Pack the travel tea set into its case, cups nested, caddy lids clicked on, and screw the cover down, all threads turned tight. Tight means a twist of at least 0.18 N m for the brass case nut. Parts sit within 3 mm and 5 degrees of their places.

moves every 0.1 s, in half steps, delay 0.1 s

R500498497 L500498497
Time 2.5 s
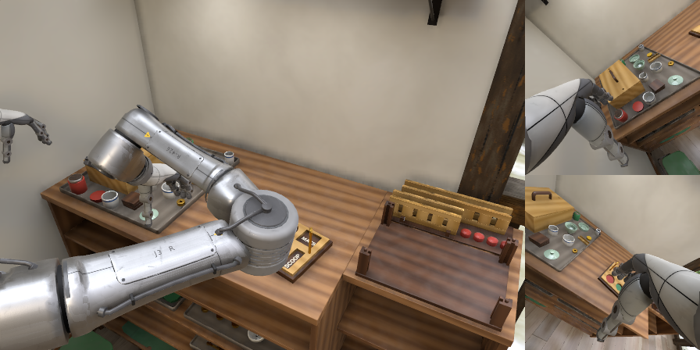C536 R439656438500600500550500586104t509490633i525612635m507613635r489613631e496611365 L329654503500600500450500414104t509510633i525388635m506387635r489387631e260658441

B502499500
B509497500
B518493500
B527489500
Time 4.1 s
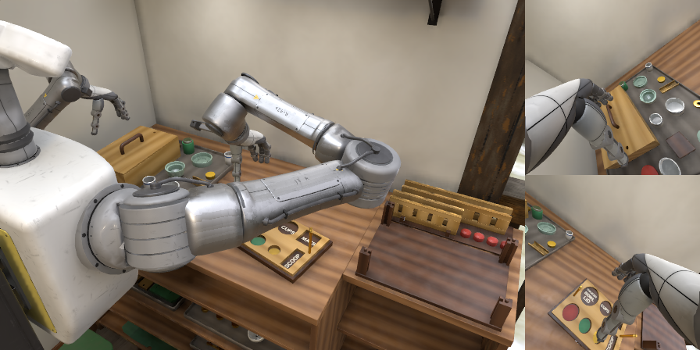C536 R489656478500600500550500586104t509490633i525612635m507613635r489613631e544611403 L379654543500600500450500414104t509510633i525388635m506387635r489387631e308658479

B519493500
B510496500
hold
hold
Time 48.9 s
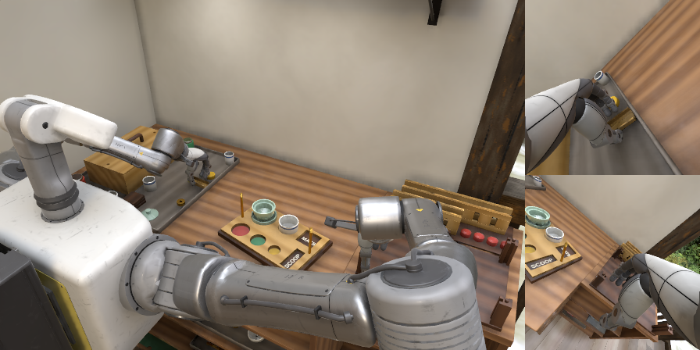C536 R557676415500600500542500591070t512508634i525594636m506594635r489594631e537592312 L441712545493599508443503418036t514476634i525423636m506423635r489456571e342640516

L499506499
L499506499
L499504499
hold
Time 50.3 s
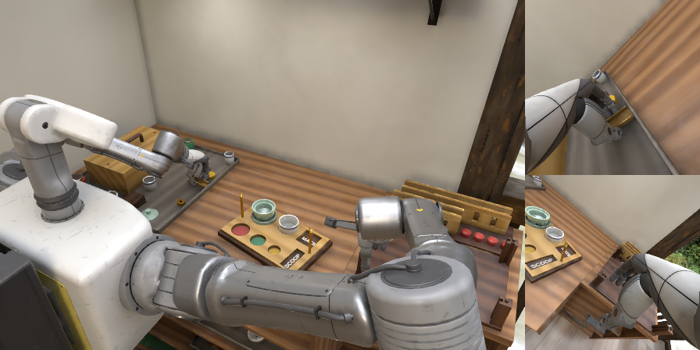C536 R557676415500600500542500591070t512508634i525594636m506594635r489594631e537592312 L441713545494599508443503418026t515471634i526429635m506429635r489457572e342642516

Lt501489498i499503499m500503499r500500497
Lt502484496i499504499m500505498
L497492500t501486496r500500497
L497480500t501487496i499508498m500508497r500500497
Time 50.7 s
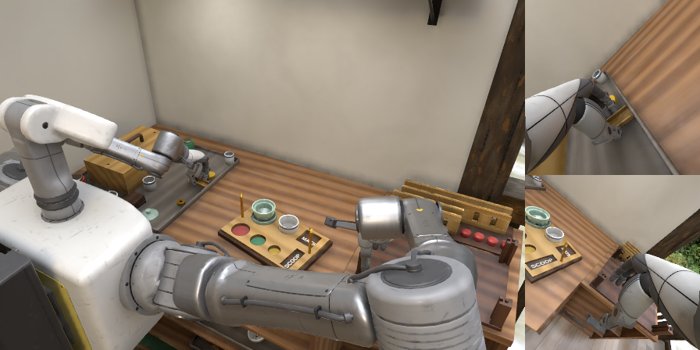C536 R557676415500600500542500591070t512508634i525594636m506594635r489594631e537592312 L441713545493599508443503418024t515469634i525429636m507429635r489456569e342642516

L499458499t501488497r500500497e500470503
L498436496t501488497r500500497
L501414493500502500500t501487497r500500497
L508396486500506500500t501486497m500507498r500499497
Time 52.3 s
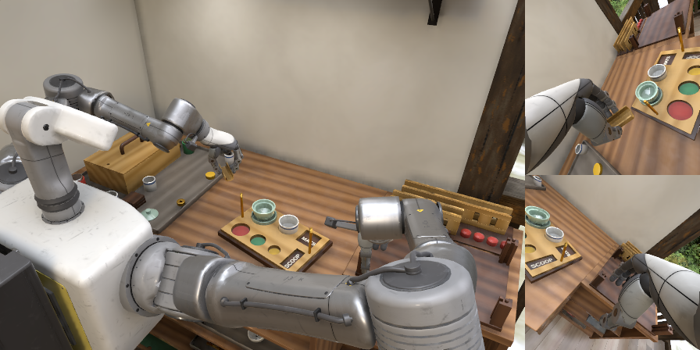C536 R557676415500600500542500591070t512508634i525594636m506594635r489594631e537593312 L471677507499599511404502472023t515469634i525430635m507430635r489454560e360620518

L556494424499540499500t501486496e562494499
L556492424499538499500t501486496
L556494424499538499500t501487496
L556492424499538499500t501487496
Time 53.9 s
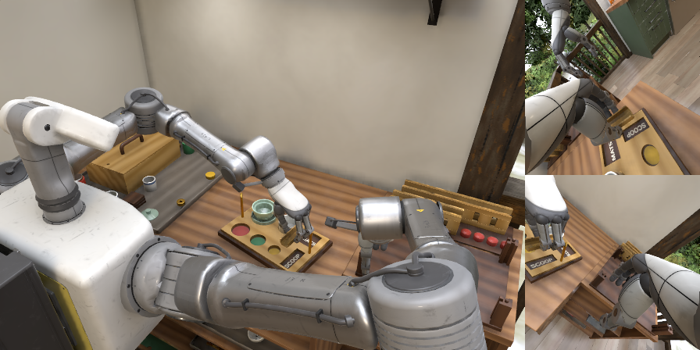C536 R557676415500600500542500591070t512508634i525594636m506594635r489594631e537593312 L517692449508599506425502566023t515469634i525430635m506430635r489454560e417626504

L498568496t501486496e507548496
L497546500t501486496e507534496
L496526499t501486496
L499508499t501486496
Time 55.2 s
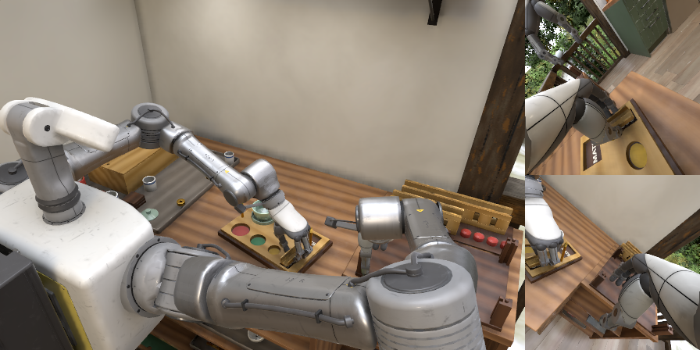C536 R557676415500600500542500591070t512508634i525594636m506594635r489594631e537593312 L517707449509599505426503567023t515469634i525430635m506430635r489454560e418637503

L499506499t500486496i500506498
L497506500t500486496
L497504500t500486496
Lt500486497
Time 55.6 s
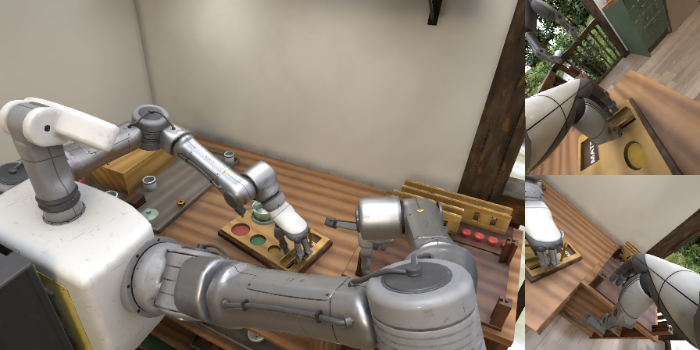C536 R557676415500600500542500591070t512508634i525594636m506594635r489594631e537593312 L517709449509599505426503567023t515469634i526430635m507430635r489454560e419638503

Lt500486497
Lt500486497
Lt500486496
Lt500493498i499503499m500503499
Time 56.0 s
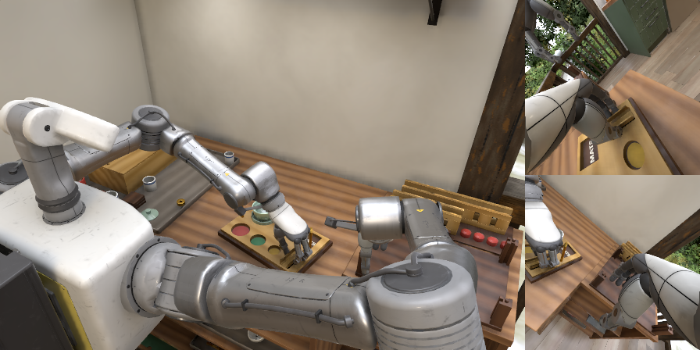C536 R557676415500600500542500591070t512508634i525594636m506594635r489594631e537593312 L517709449509599505426503567023t515469634i526430635m507430635r489454560e419638503

L499498499500502500500t500500499i500501500m500501500
Lt500501500i500499500m500499500
hold
L496498499t500500501i500498500m500499500
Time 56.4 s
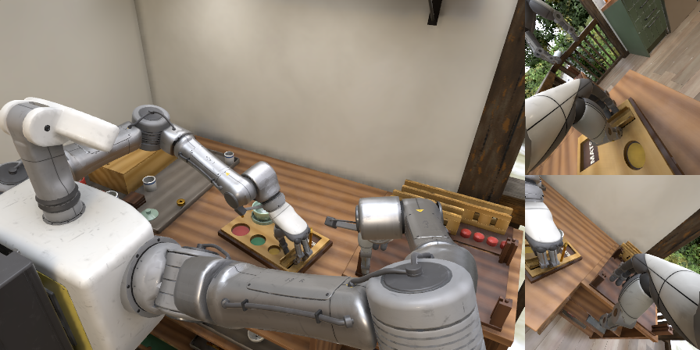C536 R557676415500600500542500591070t512508634i525594636m506594635r489594631e537593312 L517709449509599505427503568026t515471634i526429635m507429635r489454560e419638503

Lt500501500m500499500
L496492499t499505500i500495500m500495500r500500501
L497480500t499509499i500492500m500492500r500502505
L492460503501502499500t498510499i500489500m500489500r500501506
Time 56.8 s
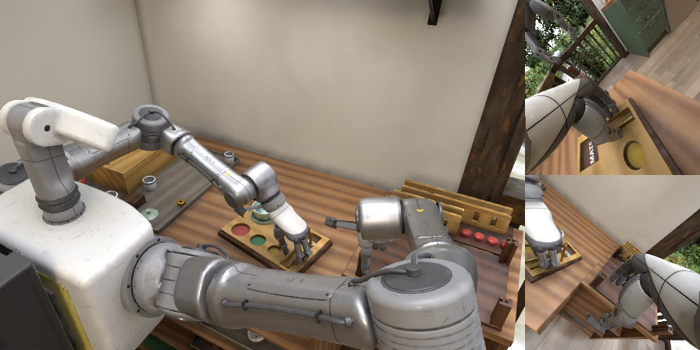C536 R557676415500600500542500591070t512508634i525594636m506594635r489594631e537593312 L517709449509600505426503568030t515473635i526427635m507427635r489454560e419638503

L479440508t498510499i500488500m500489500r500501506
L454442519500502500500t498510500i500488500m500489500r500501506
L423464534499504501500t499508500i500491500m500491500
L403486546497504503500i500496500r500501503e413478542
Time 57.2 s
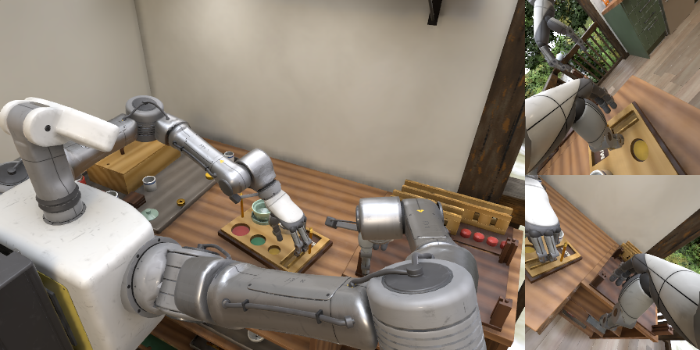C536 R557676415500600500542500591070t512508634i525594636m506594635r489594631e537593312 L512699451509599506427503569057t513485634i526412635m507413635r489456568e414631506

L396496548497504503500
L396496548499504504500t500501500r500500501
L398498546499504504500
L396498548497506503500
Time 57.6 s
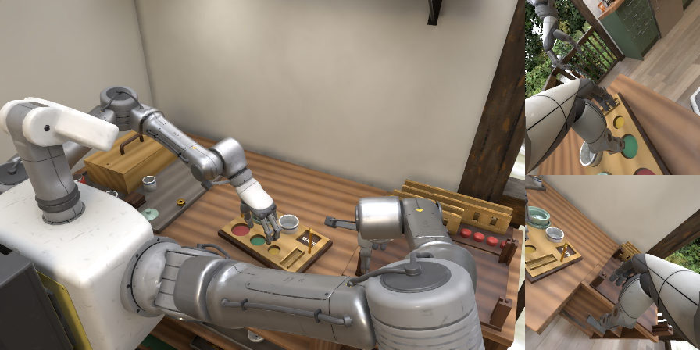C536 R557676415500600500542500591070t512508634i525594636m506594635r489594631e537593312 L492697461508600504429503571066t512490634i526408635m507408635r489457571e394628515

L396500548e399486517
L396498548500504503500
L396498548499506504500
L396498548
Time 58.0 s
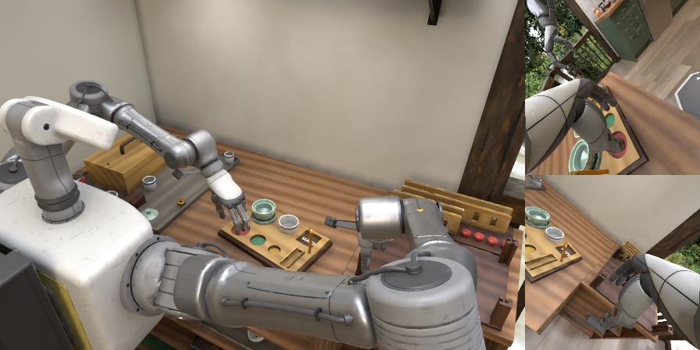C536 R557676415500600500542500591070t512508634i525594636m506594635r489594631e537593312 L471696471508600503431503573067t512490634i526408635m507407635r489456571e372625518

L396500548499504504500
L396500548499504504500e402490487
L396498548497506503500e405490481
L398498549497506503500e402490475
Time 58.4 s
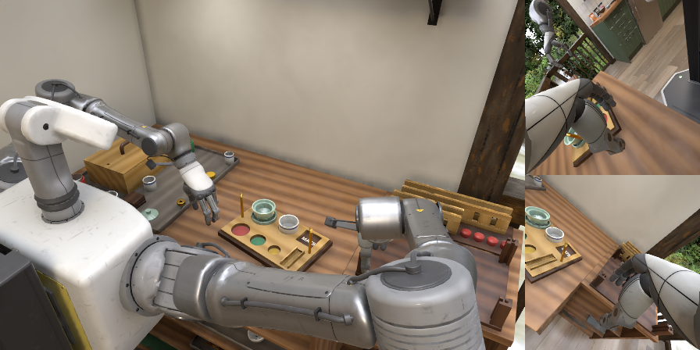C536 R557676415500600500542500591070t512508634i525594636m506594635r489594631e537593312 L450696481506600502434503575067t512490634i526408635m507407635r489456571e350623517

L396498548e412490471
L396498548499504504500
L396498548499506504500
L398500549
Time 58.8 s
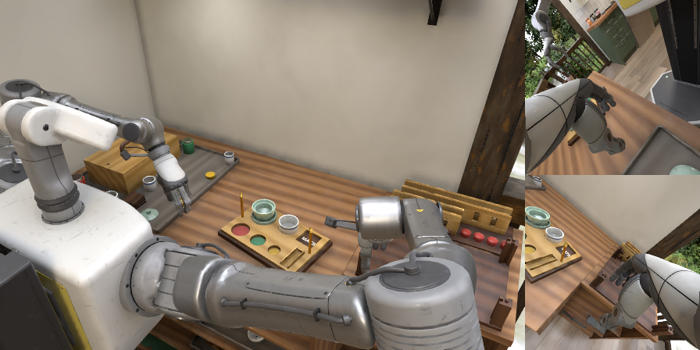C536 R557676415500600500542500591070t512508634i525594636m506594635r489594631e537593312 L429695491506600501436503577067t512490634i526408635m507407635r489456571e330621511

L398500549500504503500
L396500548499504504500e438486460
L396498548499506504500e450482463
L398498549e451484462
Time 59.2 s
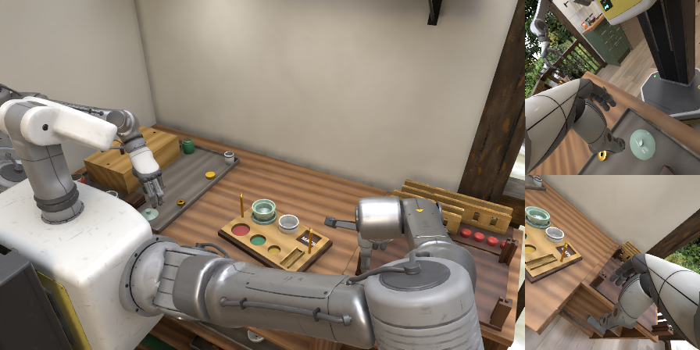C536 R557676415500600500542500591070t512508634i525594636m506594635r489594631e537593312 L408695501504600500439503579067t512490634i526408635m507407635r489456571e314618502

L398498549499504504500e457488464
L397498551499504504500e462492467
L398498549497506503500e470490471
L405506545
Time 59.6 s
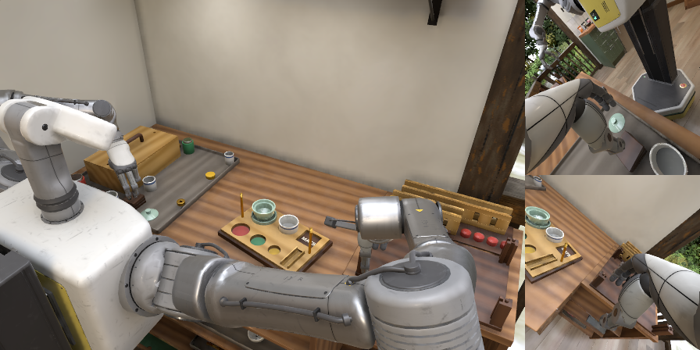C536 R557676415500600500542500591070t512508634i525594636m506594635r489594631e537593312 L387695511503600499441502581067t512490634i526408635m507407635r489456571e304615494

L419516539500504503500
L441526527
L472530512
L493524502
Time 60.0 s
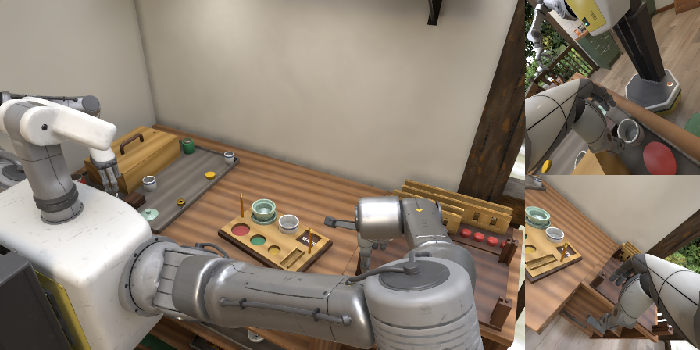C536 R556676415500600500542500591070t512508634i525594636m506594635r489594631e537593312 L371698519503600498443503582067t512490634i526408635m507407635r489456571e300615490

hold
L499502499
hold
hold
hold
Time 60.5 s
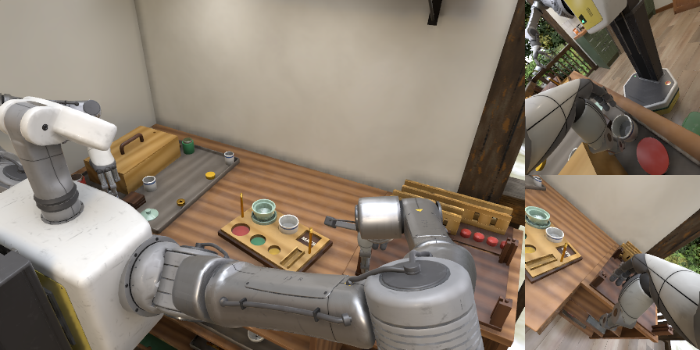C536 R556676415500600500542500591070t512508634i525594636m506594635r489594631e537593312 L370701520502600498443502582067t512490634i526408635m507407635r489456571e300616491

hold
L501500499
hold
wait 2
L497512497
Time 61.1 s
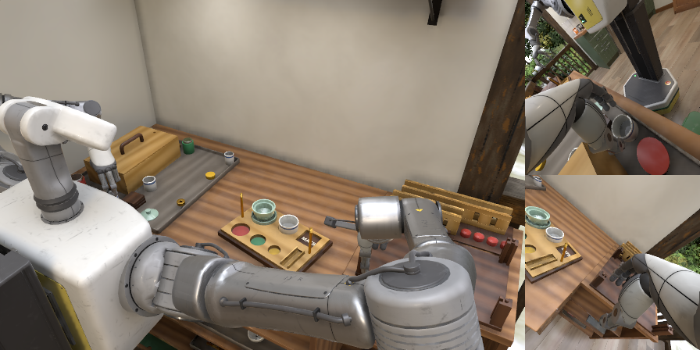C536 R556676415500600500542500591070t512508634i525594636m506594635r489594631e537593312 L370701520502600498443502582067t512490634i526408635m507407635r489456571e300616491

L497526497
L497534497
L498530496
L500518497
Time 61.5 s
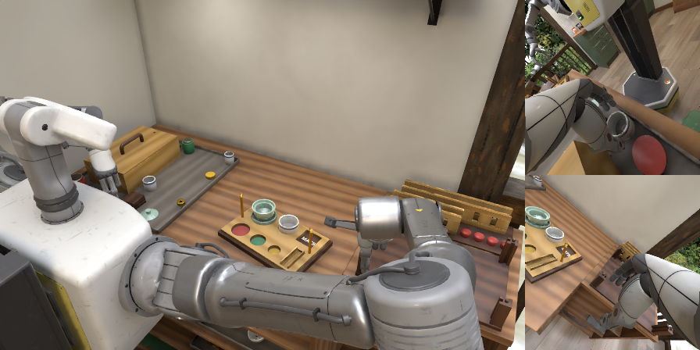C536 R557676415500600500542500591070t512508634i525594636m506594635r489594631e537593312 L370707519501600498443502582067t512490634i526408635m507407635r489456571e301618492

hold
hold
hold
Lt501496500i499504500m500504500
Lt501495500i499506500m500505500
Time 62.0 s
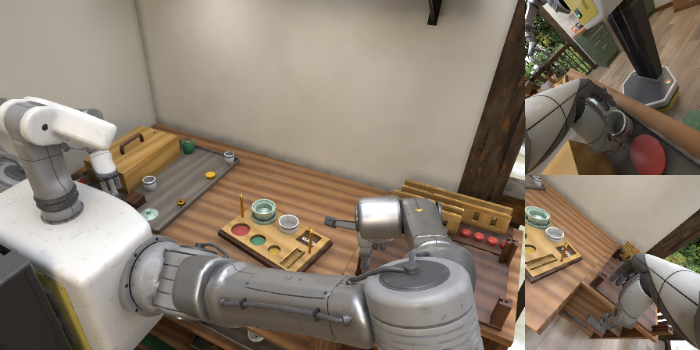C536 R556676415500600500542500591070t512508634i525594636m506594635r489594631e537593312 L370708519502600498443502582066t512490634i526408635m507408635r489456571e301619492

Lt501495500m500505500
Lt501495500i500505500m500505500
Li500505500m500505500
Lt501496500i500505500m500505500
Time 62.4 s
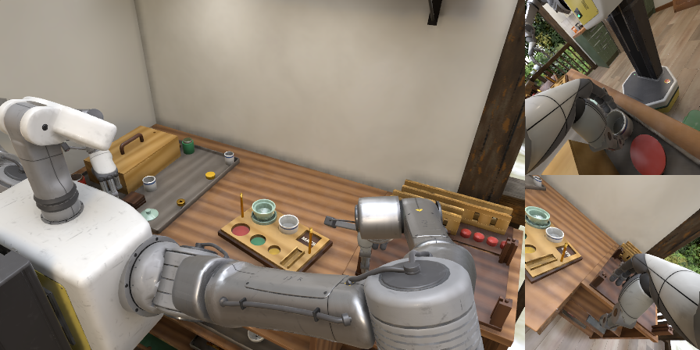C536 R556676415500600500542500591070t512508634i525594636m506594635r489594631e537593312 L370708519502600498443502582053t513484634i525415635m507414636r489456571e301619492

Lt501496500i500505500m500505500
Li500505500m500505500
Lt500501500i501500500m500501500
Lt500494500i500501500m500502499r500500499
Lt501488498i499503499m500504498r500500497
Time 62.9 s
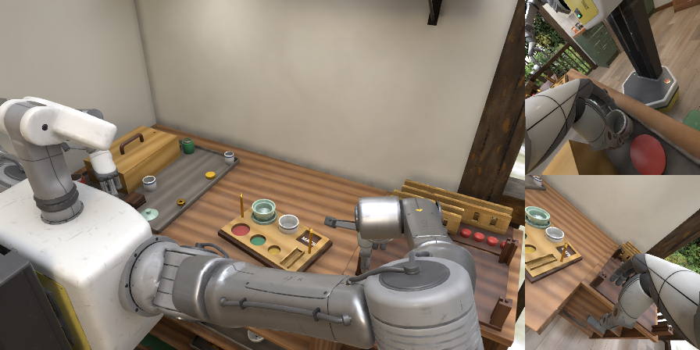C536 R557676415500600500542500591070t512508634i525594636m506594635r489594631e537593312 L370708519502600498443502582048t513483634i526419635m507419636r489456571e301619492

Lt501484498i499506499m500506498
L499492499t501486498i499507499m500507498r500500497
L499480499t501486498i500508499m500508498r500500497
L500458497t501486498r500500497
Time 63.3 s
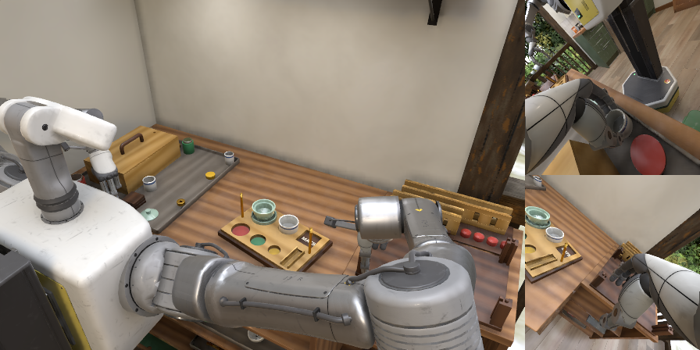C536 R556676415500600500542500591070t512508634i525594636m506594635r489594631e537593312 L370707519502600498444502582045t514480634i525419635m507419635r489456568e301619492

L503436497t501486498i499508499r500500497
L514418494499498501500t501486498r500499497
L534408491499494501500t501486498r500499497
L558416483500490500500t501486498i499507499r500499497e511472503
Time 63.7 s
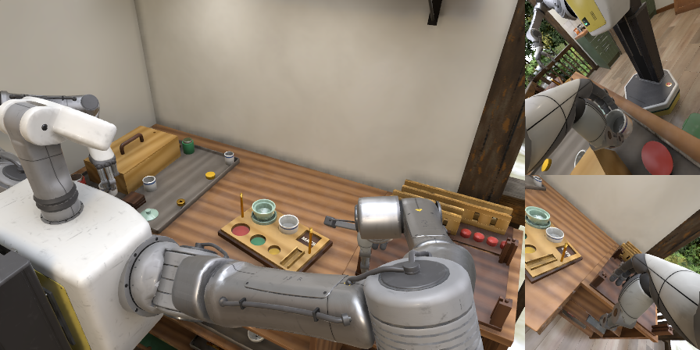C536 R556676415500600500542500591070t512508634i525594636m506594635r489594631e537593312 L372694519501600498443502582045t513481634i526420635m507419635r489456564e299615490

L580436477500486500500t501486498
L596458472500482500500t501486498r500499498
L603476471499482499500t501486498
L605486471499482499500t500486498r499498499
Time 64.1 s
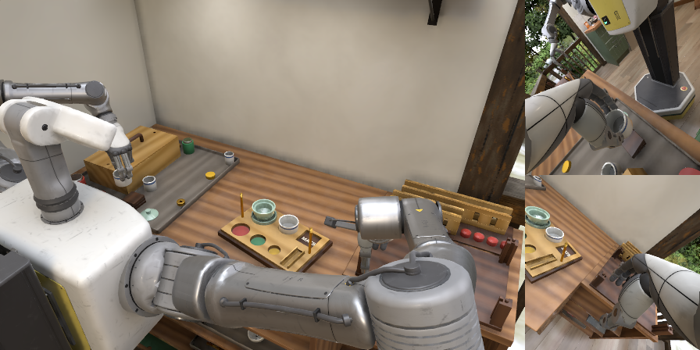C536 R557676415500600500542500591070t512508634i525594636m506594635r489594631e537593312 L389682514500600499434501575045t513481634i526420635m507419635r489455561e303611492

L607490469500480497500t500486498
L608490471500480497500t500485498e555504541
L607490469500480497500t500485498e560500541
L608490471501480499500t500485498e566500541
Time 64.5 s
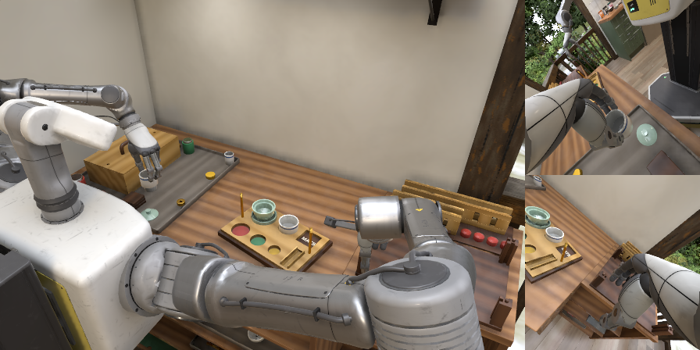C536 R557676415500600500542500591070t512508634i525594636m506594635r489594631e537593312 L412679508501600498424502565045t513481634i526420635m507419635r488453560e313612500

L607490469501482499500t500486498e572502541
L607490469500482497500t500486498e574500538
L605490471501480496500t500485498e579494534
L608490471501480496500t500485498
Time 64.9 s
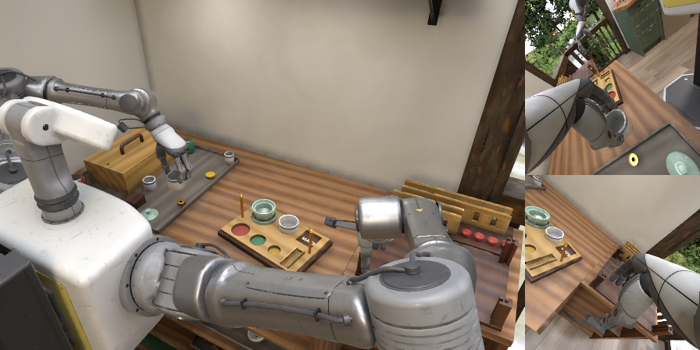C536 R557676415500600500542500591070t512508634i525594636m506594635r489594631e537593312 L434678502501600498416501555045t513481634i526420635m507419635r488453560e327612508

L608490471500480497500t500485497
L608492471501480499500t500485497
L605490471503482497500t500485497e599488517
L605490471501482496500t500486498e599486512
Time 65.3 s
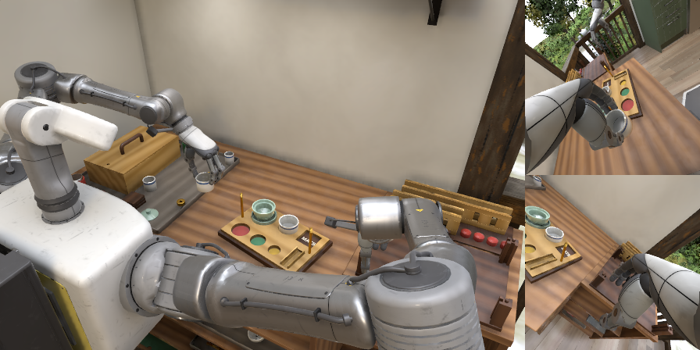C536 R557676415500600500542500591070t512508634i525594636m506594635r489594631e537593312 L457676496501600499409501542045t513481634i526420635m507419635r488453560e346610514

L605490471500480497500t500486498
L605490471501480499500t500486498
L607490472501480499500t500485498m499507499
L607490472501480496500t500485497
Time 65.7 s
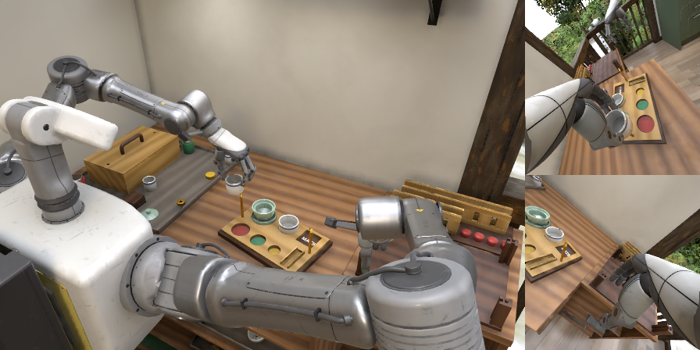C536 R557676415500600500542500591070t512508634i525594636m506594635r489594631e537593312 L480674490501600499404501529045t513481634i526420635m507419635r488453560e368607516

L607490472501480496500t500485497m500507499e606500485
L604498472500482497500t500486497e606504479
L604510472501482499500t500486498e606516476
L593534475501482499500t500486498e596534478
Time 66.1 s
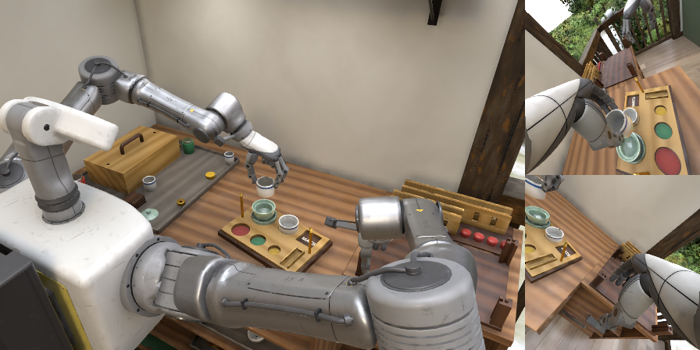C536 R557676415500600500542500591070t512508634i525594636m506594635r489594631e537593312 L502673484501600499401501516045t513481634i526420635m507419636r488453560e389606513

L572560480503486497500t500486498e577552483
L545580488501492496500t500486498e554562490
L521584495500496497500t500486498e532568498
L506570500t500486498e518560501
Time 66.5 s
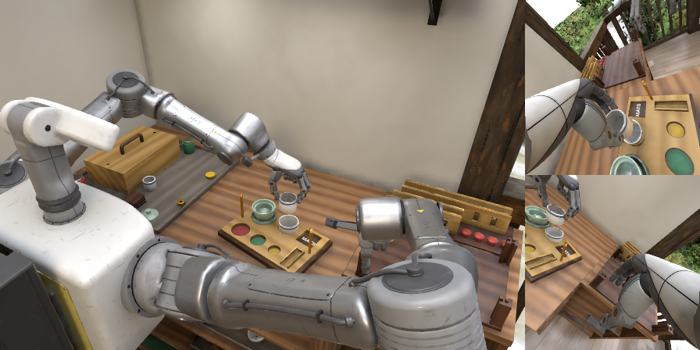C536 R557676415500600500542500591070t512508634i525594636m506594635r489594631e537593312 L516685481501600500400501508045t513481634i526420635m507419636r488453560e406615509

L499550499t499486497e510546501
L499526499t499485497e506524500
L497510500t499485497
L497502500501500499500t499486498
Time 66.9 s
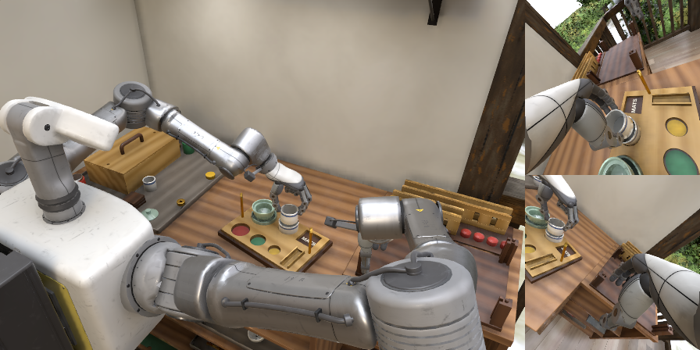C536 R557676415500600500542500591070t512508634i525594636m506594635r489594631e537593312 L517695481502600500400502507045t513481634i526420635m507419636r488453560e408623509

Lt499486498
Lt499486498
Lt499486498
L494502500t499486498
L494506500t499485498
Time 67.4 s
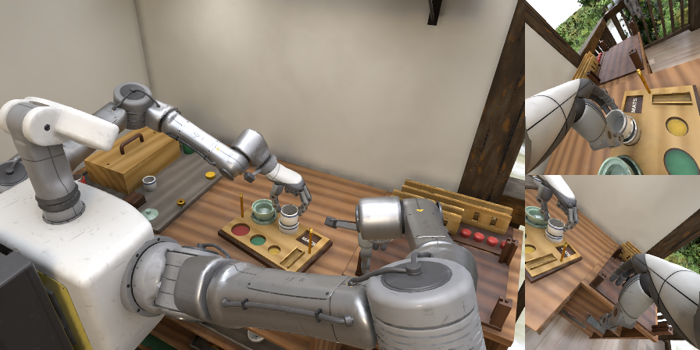C536 R557676415500600500542500591070t512508634i525594636m506594635r489594631e537593312 L517695481502600500400502507045t513481634i526420635m507419636r488453560e408624509

L496510502t499485497
L497512500t499485497
L499516499t499486497
L497520497t499486498
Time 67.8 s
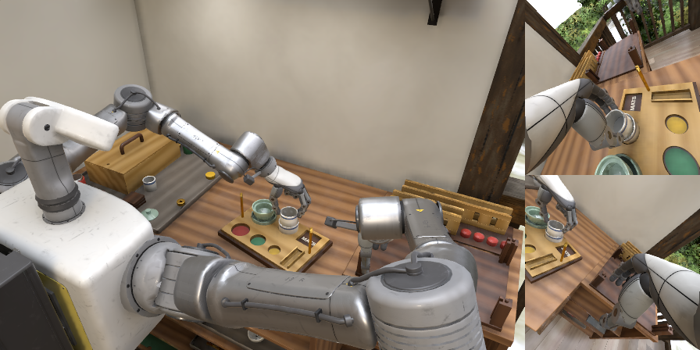C536 R557676415500600500542500591070t512508634i525594636m506594635r489594631e537593312 L516698481502600500400502507045t513481634i526420635m507419636r488453560e407626509

L496520499t499486498
L497518500t499486498
L499514499t499485498
L497510497t499485497
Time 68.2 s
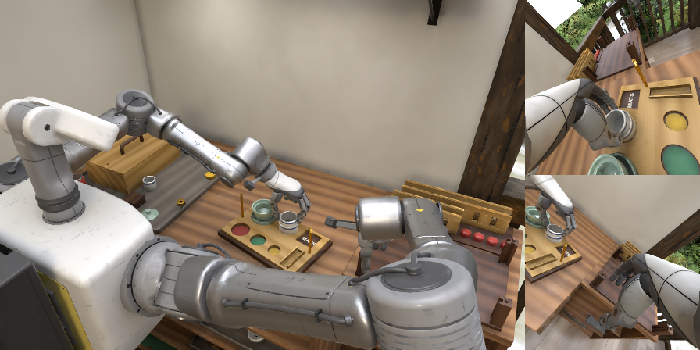C536 R557676415500600500542500591070t512508634i525594636m506594635r489594631e537593312 L516702481502600500400502508045t513481634i526420635m507419636r488453560e408629509

Lt499486497
Lt499486497
L497500500t499486498
Lt499486498
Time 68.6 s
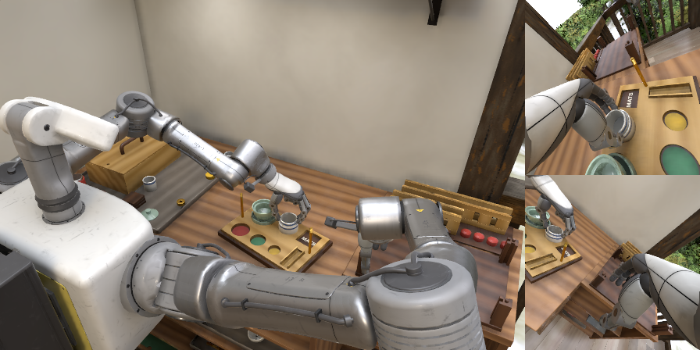C536 R557676415500600500542500591070t512508634i525594636m506594635r489594631e537593312 L516703481502600500400502508045t513481634i526420635m507419636r488453560e408631509

Lt499493499i500503499m500504499
Lt500499500i500499500m500500501
Lt500501500m500499500
Li500499500m500499500
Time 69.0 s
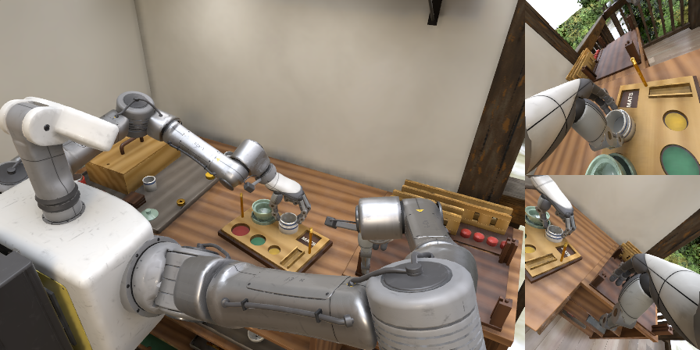C536 R557676415500600500542500591070t512508634i525594636m506594635r489594631e537593312 L516703481502600500400502508047t513482634i526419635m507419636r488453560e408631509

Li500499500m500498500
Lt500501500i500498500
L497492500t499504499i500495500m500494500
L497480500t499507500i500492500m500490500r500502505
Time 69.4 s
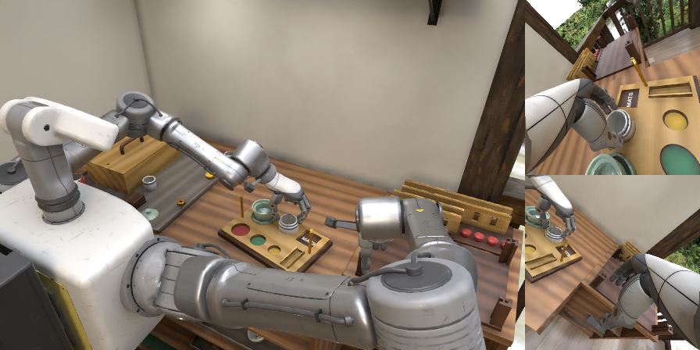C536 R557676415500600500542500591070t512508634i525594636m506594635r489594631e537593312 L516703481502600500400502507050t513483634i526417635m507417635r488453560e408631509

L496454499t499504500i500494500m500493500r500501505
L493428499m500497500r501501506e497440497
L479412508500498500500r501501506
L455408521500494500500
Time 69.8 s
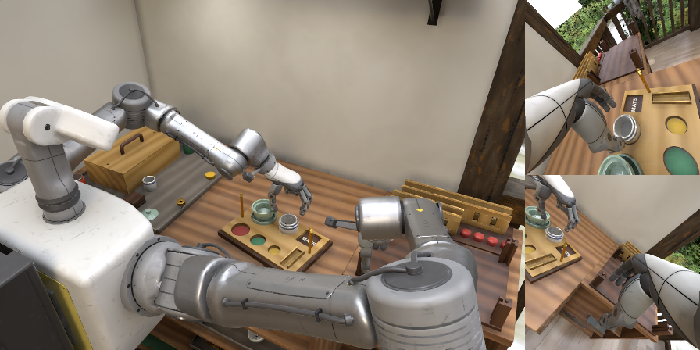C536 R557676415500600500542500591070t512508634i525594636m506594635r489594631e537593312 L516692481502600500400502507062t512488634i526411635m507409635r489455566e407624509

L430428533500490500500r500502504
L412456543500486500500
L401484549499482501500e406486523
L397500551499482501500e404494519
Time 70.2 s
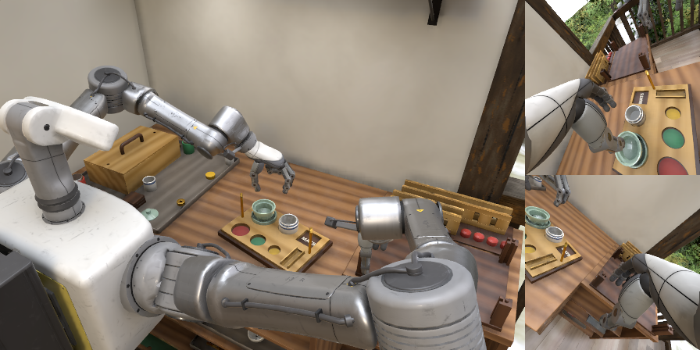C536 R557676415500600500542500591070t512508634i525594636m506594635r489594631e537593312 L501680489503600501400503499062t512488634i526410635m507409635r489457571e393614513

L395508552499482501500e403502515
L395512552499482501500e398506511
L395510552499482501500
L394512551501482501500
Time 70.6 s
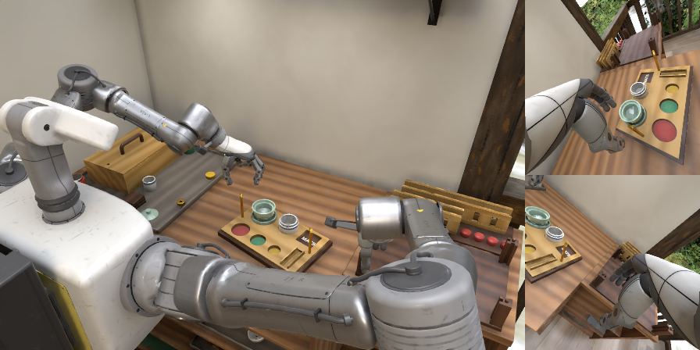C536 R557676415500600500542500591070t512508634i525594636m506594635r489594631e537593312 L480681500503600500401503486062t512488634i526411635m507409635r489457571e371613517

L395510552501482501500
L395510552499484501500
L397510551499484501500e403496480
L397510551500482500500e406494474
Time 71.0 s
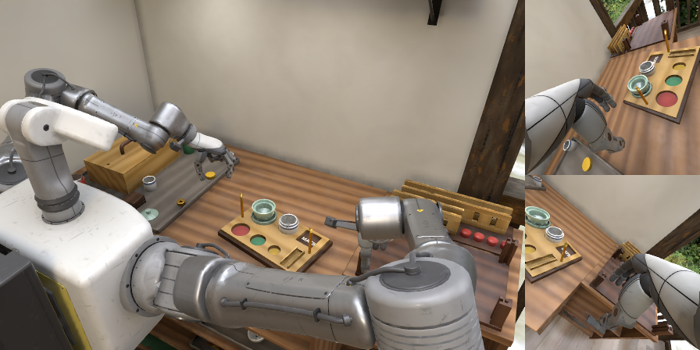C536 R557676415500600500542500591070t512508634i525594636m506594635r489594631e537593312 L458683511503600501404503474062t512488634i526410635m507409635r489457571e348615516

L397508551500482500500
L397508551500482503500
L397510551500482503500
L399510550500482500500
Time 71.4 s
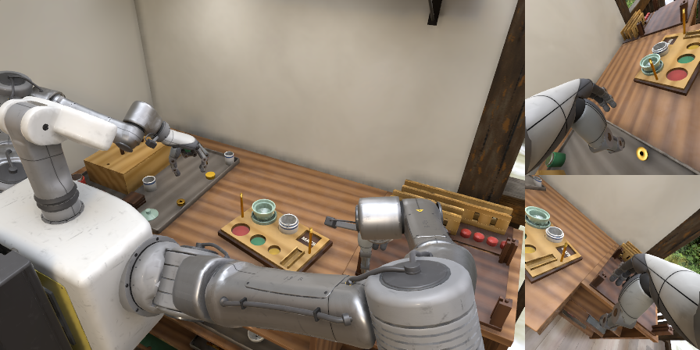C536 R557676415500600500542500591070t512508634i525594636m506594635r489594631e537593312 L437685521502600501408503461062t512488634i526410635m507409635r489457571e328614509

L397510551500482500500
L397508551500484500500
L397508551500482500500e441482452
L399510550501482501500e451486456
